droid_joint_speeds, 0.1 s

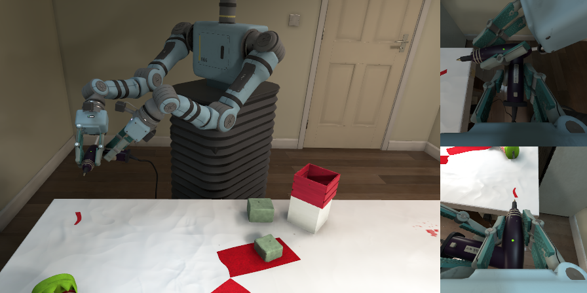R joints 56 -14 42 28 -60 129, 639 50 79, 49 61 -62, 80 -60 4, 33. L joints 40 -5 81 -153 89 -36, 569 54 81, 44 -54 -72, -73 -68 6, 38. Torso joints 235. Camera 987 814 485, -69 -59 -42, -66 75 5

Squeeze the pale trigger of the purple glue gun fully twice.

[0.00, 0.00, 0.00, 0.00, 0.00, 0.00, 0.85, 0.01, 0.01, -0.01, 0.02, 0.00, 0.02, 0.75, 0.000]
